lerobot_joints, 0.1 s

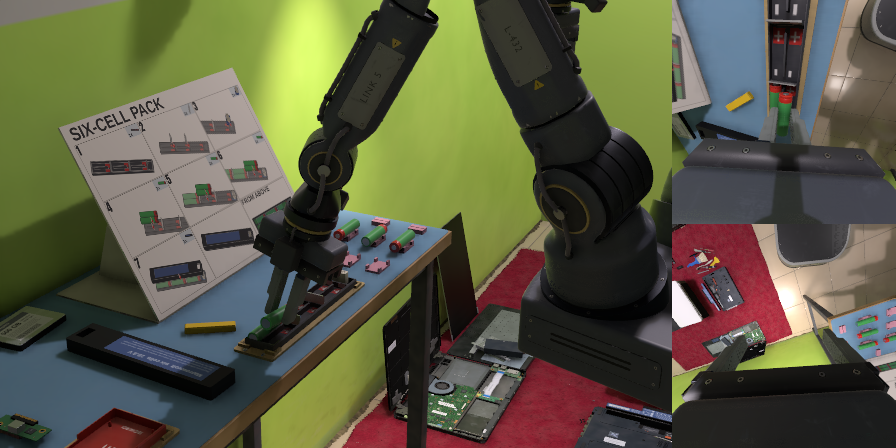R joints -7 9 5 105 -21 72 20, 393 -210 245, 0 0 -100, 0 100 0, 110. L joints -3 25 -43 121 2 11 67, 374 426 50, 23 17 -96, -94 -23 -27, 17. Torso joints 498. Base. Camera -486 1208 637, 65 -67 -37, -72 -70 0
{"right_j1.pos": -7.2, "right_j2.pos": 8.8, "right_j3.pos": 4.8, "right_j4.pos": 104.7, "right_j5.pos": -21.4, "right_j6.pos": 72.1, "right_j7.pos": 19.6, "right_grip.pos": 100, "left_j1.pos": -2.9, "left_j2.pos": 24.9, "left_j3.pos": -43.2, "left_j4.pos": 121.0, "left_j5.pos": 2.4, "left_j6.pos": 11.4, "left_j7.pos": 66.7, "left_grip.pos": 15, "t1.pos": 497.9, "forward.pos": 0.0, "left.pos": 0.0, "turn_left.pos": 0.0}

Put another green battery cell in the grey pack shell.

{"right_j1.pos": -7.1, "right_j2.pos": 8.8, "right_j3.pos": 4.8, "right_j4.pos": 104.7, "right_j5.pos": -21.4, "right_j6.pos": 72.1, "right_j7.pos": 19.6, "right_grip.pos": 100, "left_j1.pos": -3.2, "left_j2.pos": 25.0, "left_j3.pos": -43.4, "left_j4.pos": 121.1, "left_j5.pos": 2.5, "left_j6.pos": 11.3, "left_j7.pos": 66.9, "left_grip.pos": 0, "t1.pos": 497.9, "forward.pos": 0.0, "left.pos": 0.0, "turn_left.pos": 0.0}
